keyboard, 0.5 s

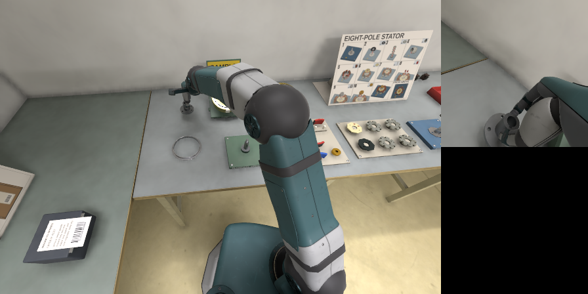R -151 530 604, -20 98 -1, -24 -5 97, 12, tips 15 28 124, 15 64 125, 7 45 63. Base. Head 14 55. Camera 1409, 0 82 57, 100 0 0

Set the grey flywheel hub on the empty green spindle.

> d56 r32 s91 e1 x12
